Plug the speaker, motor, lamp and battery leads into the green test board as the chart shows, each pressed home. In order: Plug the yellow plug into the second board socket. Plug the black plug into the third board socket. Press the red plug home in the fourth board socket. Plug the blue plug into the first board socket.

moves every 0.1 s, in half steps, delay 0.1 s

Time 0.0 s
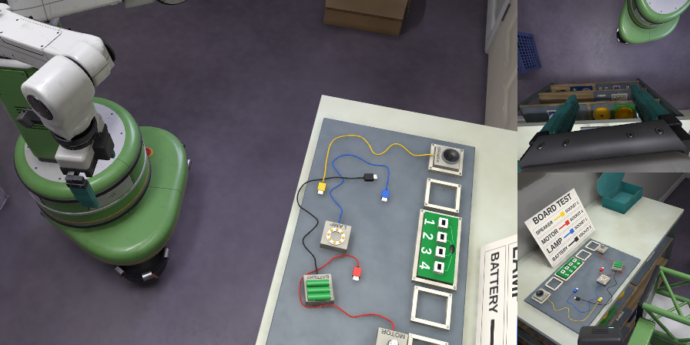C557 R427709383500600501513499599094e374670447

hold
R500504500
R500512500e500514500
R500526500e500528500
R500538500e500540500
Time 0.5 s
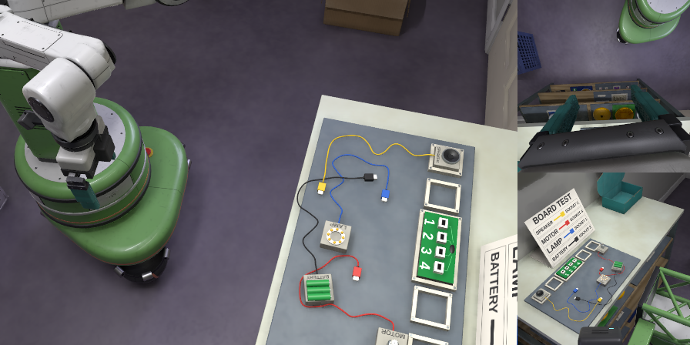C557 R427712383500600501513499599094e374673447

R500548500e500546500
R500556500e497554501
R500550500e499548502
R500546500e500546500
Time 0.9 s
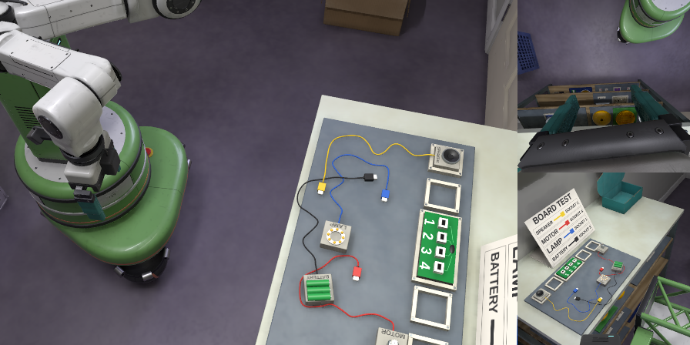C557 R427723383500600501513499599094e373683447

R500544500e500544500
R500544500e500544500
R500542500e500542500
R500540500e500542500
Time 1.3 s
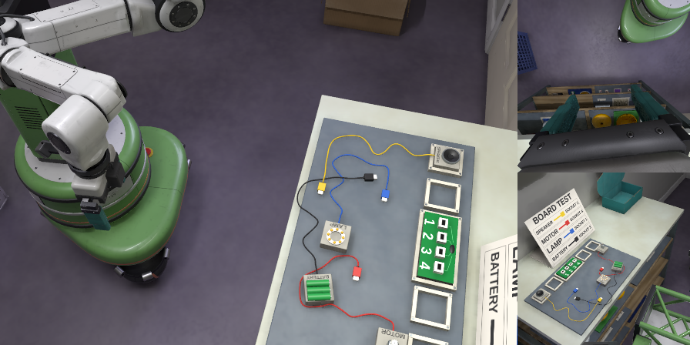C557 R427732383500600501513499599094e373692447

R500540500e500542500
R500542500e500542500
R499542502e500542500
R499540502e500540500
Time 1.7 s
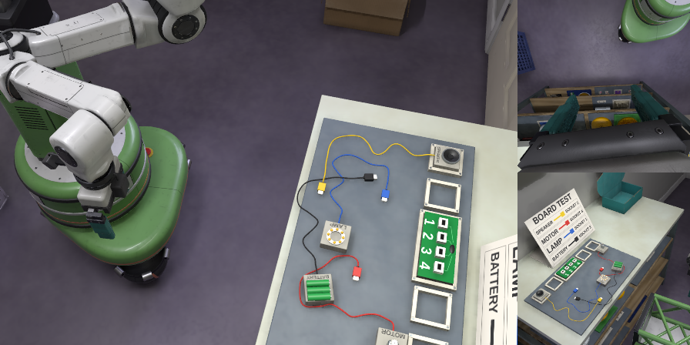C557 R427741383500600501513499599094e373701447

R500534500e500536500
R500524500e502530501
R500512500
hold
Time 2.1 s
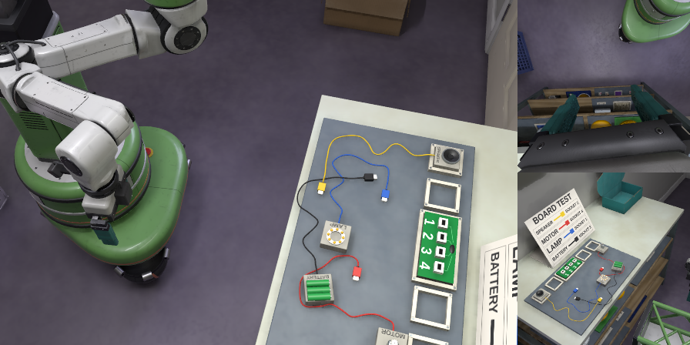C557 R427746383500600501513499599094e374707448

hold
hold
hold
R510494503498504499500e501488503
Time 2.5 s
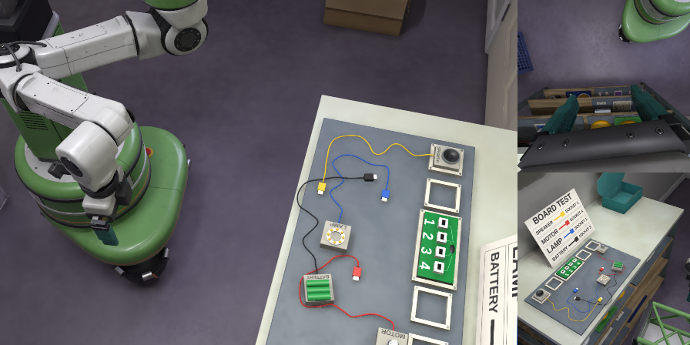C557 R427746383500600501513499599094e374707447

R521488507496510501493e506472502
R541482511493522502500e509466499
R562478518491532501485e515462492
R585478523485542500500e521458486
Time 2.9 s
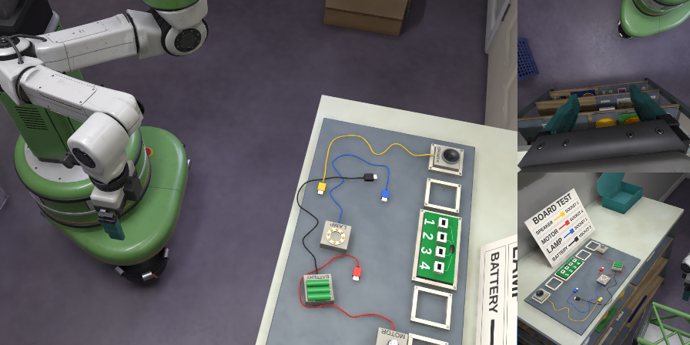C557 R435743385499600496527504596082e375700447

R598480527482550498488e528456479
R607486528480554496500e536454472
R608492529481556494491e545452466
R610498531482556492500e551472451
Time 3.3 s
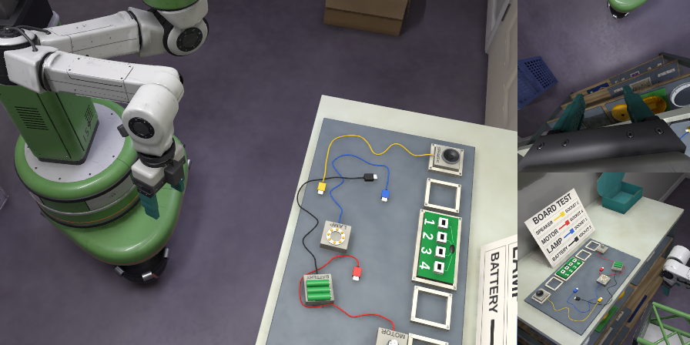C557 R457740391496598483561516578061e383690441

R610500531480554489492e561488440
R610504529481554488500e571486437
R610504529479554487491e581496430
R610506529478554484500e593492431
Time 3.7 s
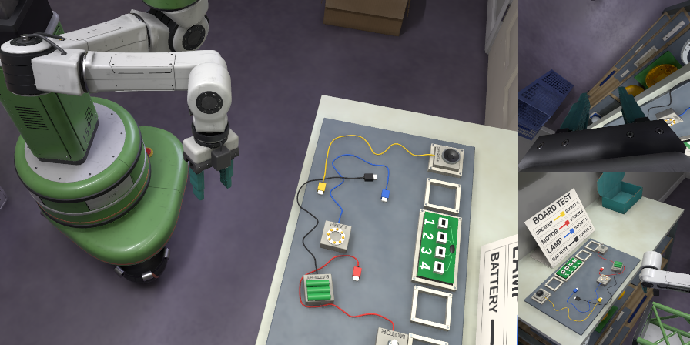C557 R480740397494595470587520546045e398687428

R608510530478554483491e605494435
R608514530479554481500e615486442
R608518530479550481494
R604520529476544482500
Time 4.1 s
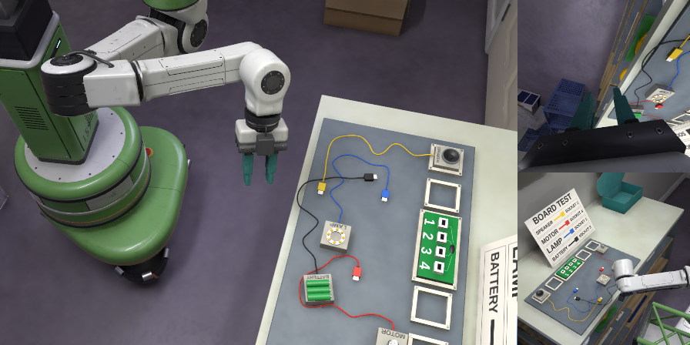C557 R503743403492590458599512507030e422684416

R597524525476540482497
R588528522475530486500
R577532521476520490500
R560530517478510495500e596502495
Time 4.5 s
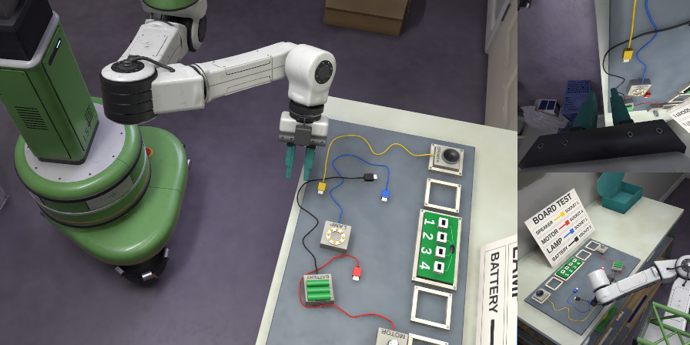C557 R521749408489582445599502483027e449684411

R541526511482504498500
R524518504487500500500
R516512503494500500500
hold
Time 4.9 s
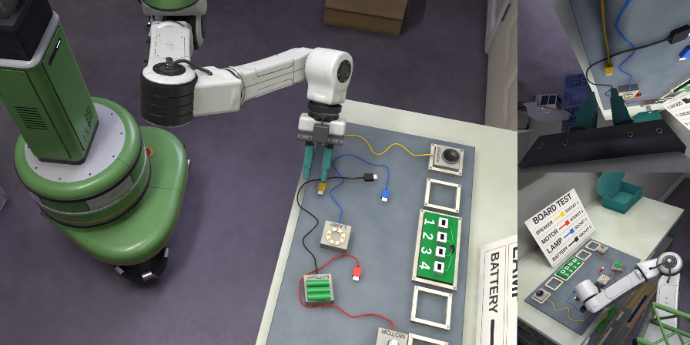C557 R528753410488577437598500481027e460685411

R502502501
hold
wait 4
R502502501500500500496
R506504502502502501500
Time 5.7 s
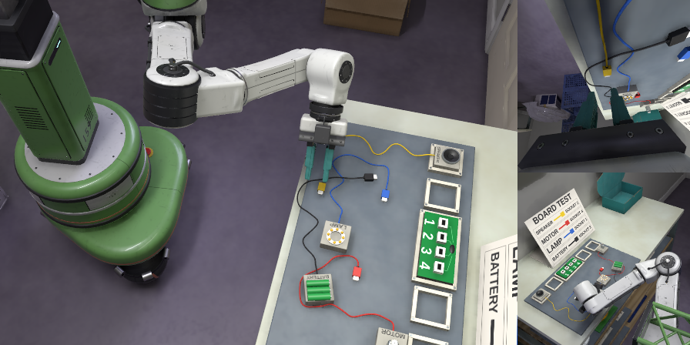C557 R528754410488577437598500481027e460685410

R510508503502506501500
R511512504504510499500
R511518504504510499500
R510520503503506499500
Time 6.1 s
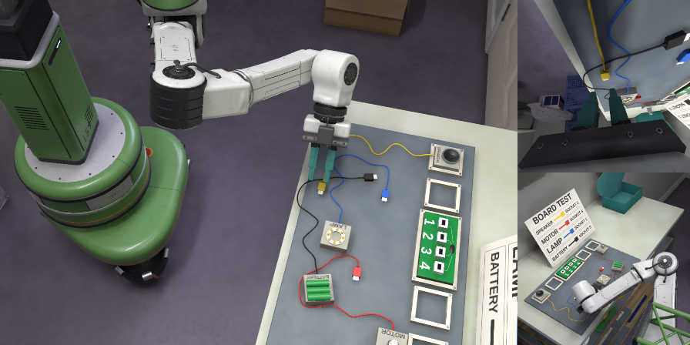C557 R530756410485578439597500476023e464687410

R506522502
R502524501
R502524501
R500522500
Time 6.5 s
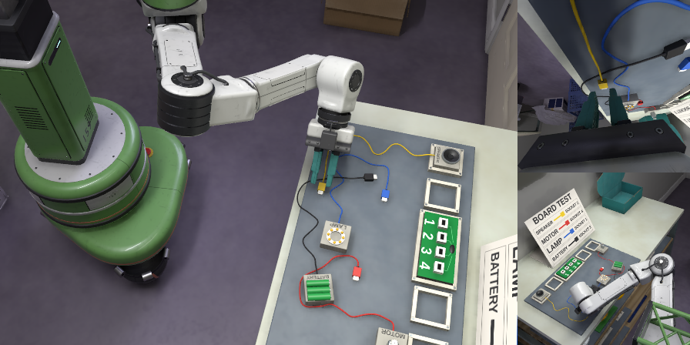C557 R531761410484578440597500475023e466691409

R500516500e504504499
R500510500
hold
hold
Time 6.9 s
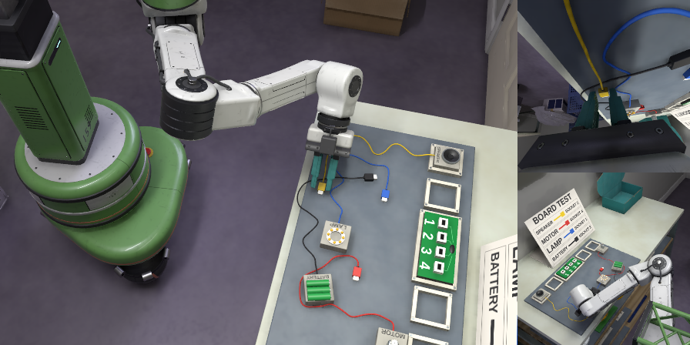C557 R531764411484578440597500475023e467692409

R498498499500500500478
hold
hold
hold
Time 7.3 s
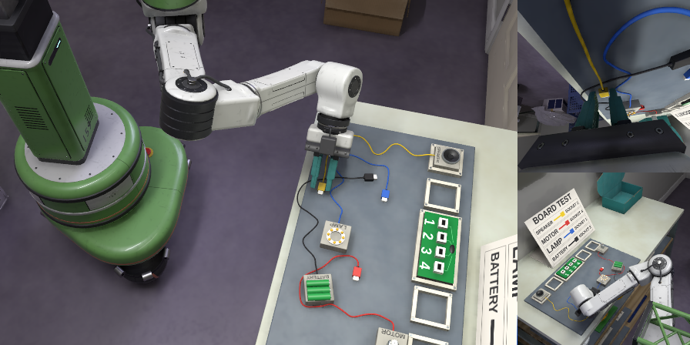C557 R531764410484578440597500475023e467692409

hold
hold
hold
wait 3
R500490500502498501500
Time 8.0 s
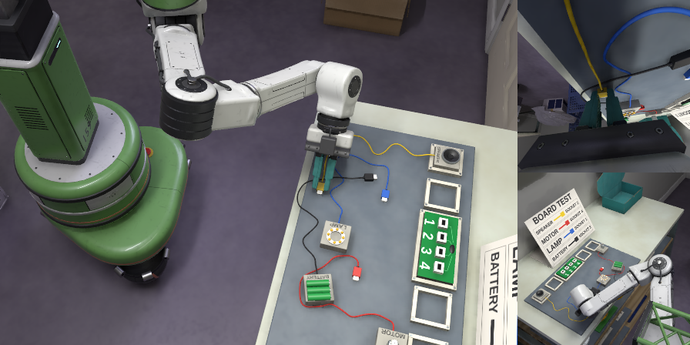C557 R531764410484578440597500475015e467692409

R501474503501494503500
R510452503504482508500
R519436506508468515500
R536434512513448525500e497460516
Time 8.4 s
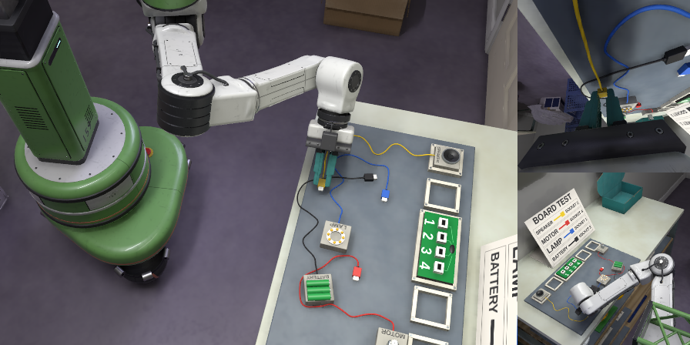C557 R533757411487579441599504484015e465687410

R551440518515430532500e505474512
R560448521512420533500e513510498
R563454520510416533500
R565460521507414532500
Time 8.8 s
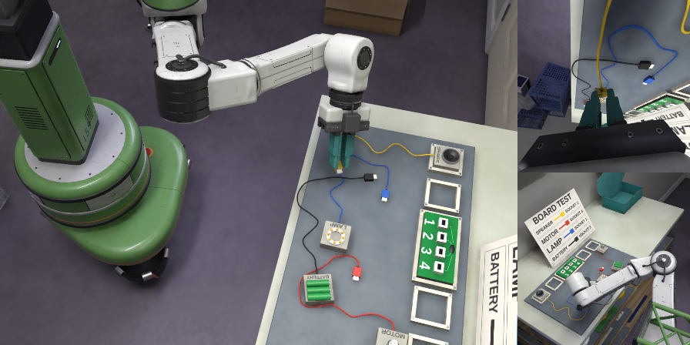C557 R543745415498583445590525534015e467686411

R565460521505412531500
R563462520500412532500
R562466516497412528500e522520497
R558470508491410527500e517528493
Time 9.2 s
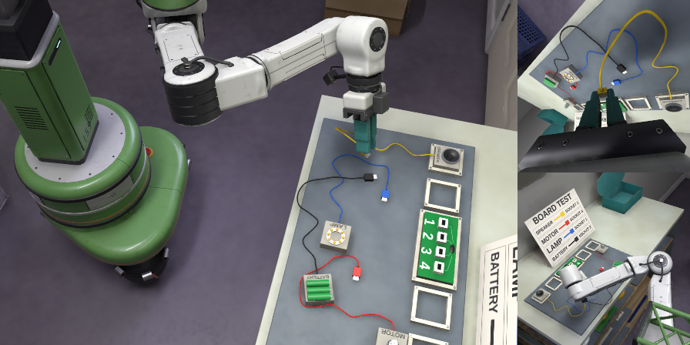C557 R557737419512586450545540580015e472687412

R554474501490410526500e510518495
R552478496486410525500e503506499
R548482488482410524500e497506497
R544488481478410522500e491508495
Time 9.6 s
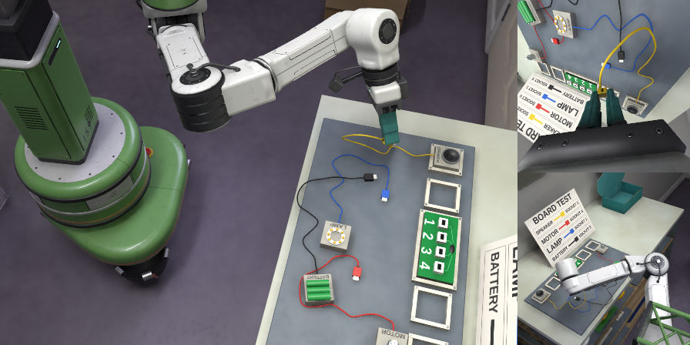C557 R568732419526586456481549585015e473689411

R542490474475410519500e485508493
R536496465471412518500e480516489
R532498460467412517500e476518488
R530504453463414516500e475520488
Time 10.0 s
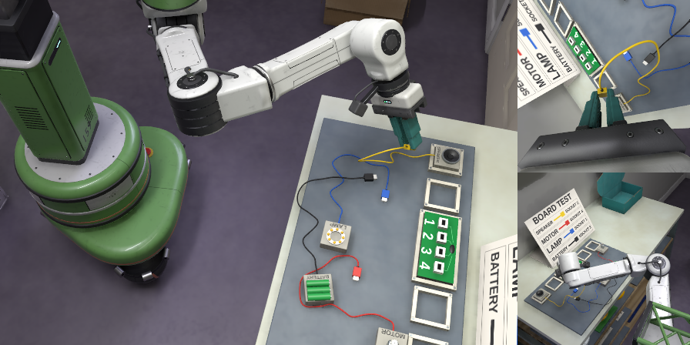C557 R577731413541583462429555545015e470692409

R527508448460414512500e473524487
R523512440458416512500e470522488
R521514435455418511500e470524488
R519518435451422507500e472526489
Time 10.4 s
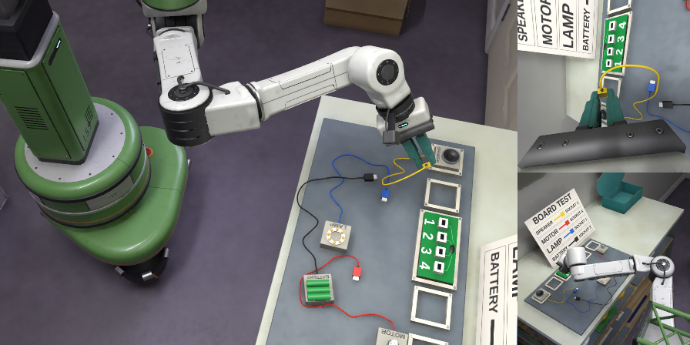C557 R582732401554578469416550479015e465696407

R517520434449424507500
R517522434448426506500
R517526434446428504500
R516534438445434501500
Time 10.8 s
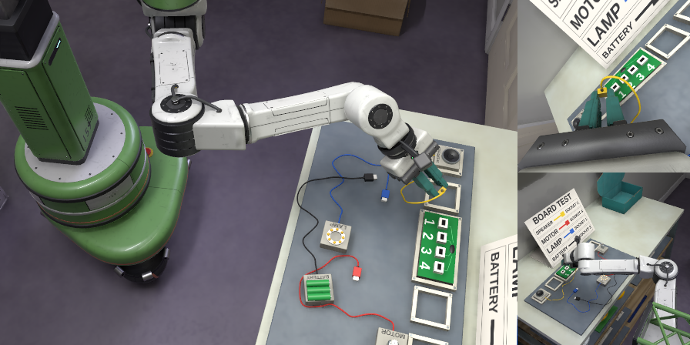C557 R586737388566571475441528424015e461702405

R514542444449442501500e493518496
R509548465466462500500e499512497
R503548484483482501500
R499540496494494500500
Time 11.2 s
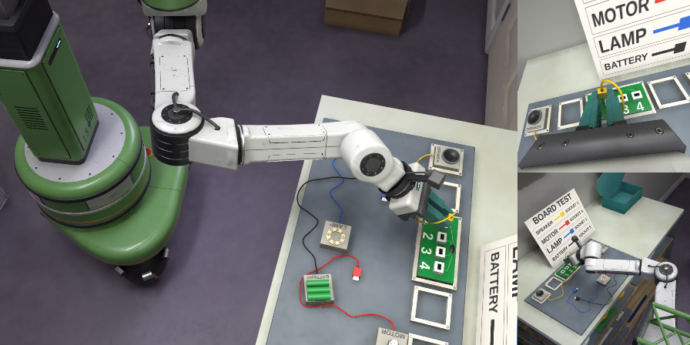C557 R589746378574564480472502404015e460707404

R501524498
R500510500
hold
hold
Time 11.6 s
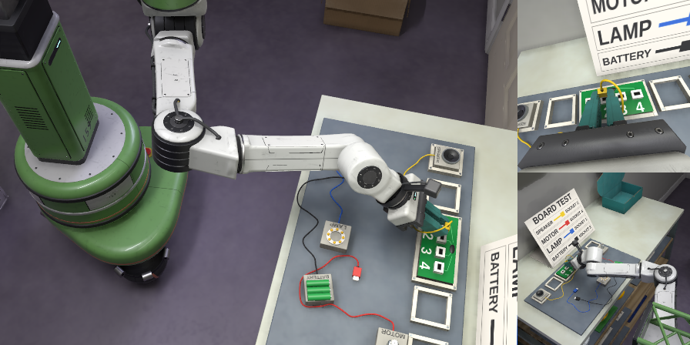C557 R589751377574564480473500404015e460709404

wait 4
R500506500500498500500
R500514500
R502520501
R502520501
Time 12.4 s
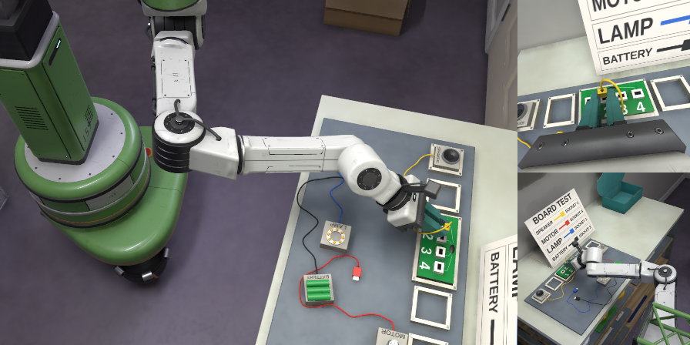C557 R589753377574564480474500403015e461711404

R502518501
R500516500
R500516500
R500516500
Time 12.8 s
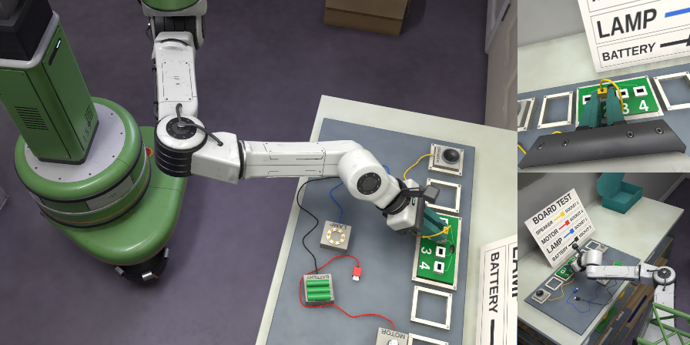C557 R589756378574564480474500403015e461713403

R500520500
R500524500
R500522500
hold
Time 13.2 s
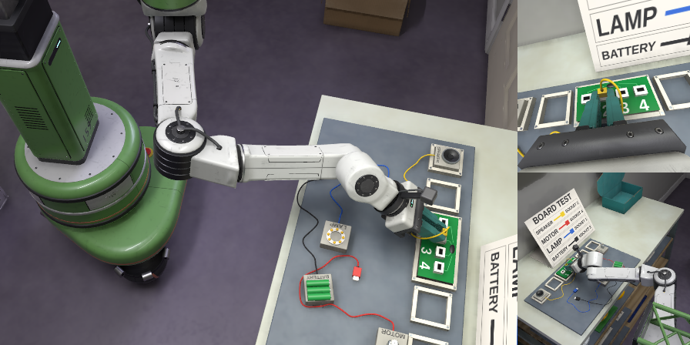C557 R589758377575563480474500403015e460715403

R500508500
R500502500
R500500500
R500498500501500503500
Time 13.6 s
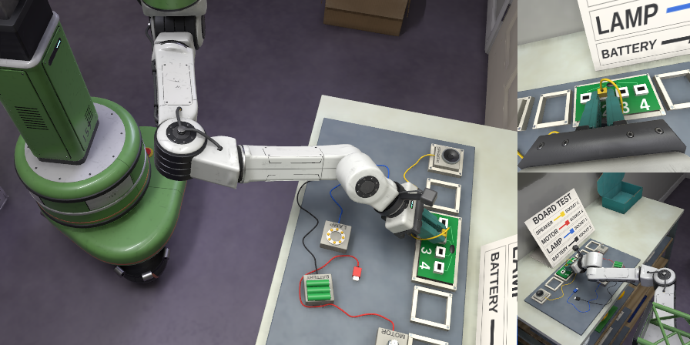C557 R589758377575564480474500403015e461715403

hold
hold
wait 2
R500496500
hold
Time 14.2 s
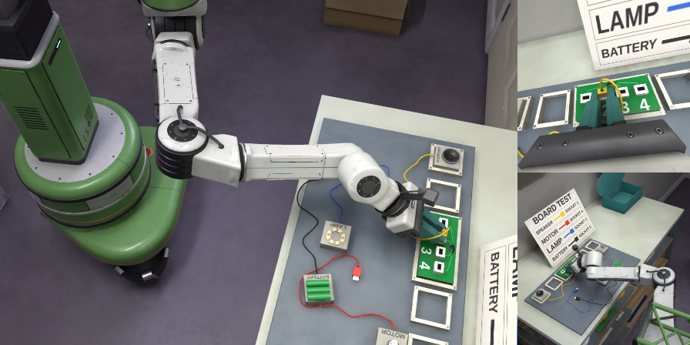C557 R589758377574564480474500403015e461714403

hold
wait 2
R498502499500500500510
hold
hold
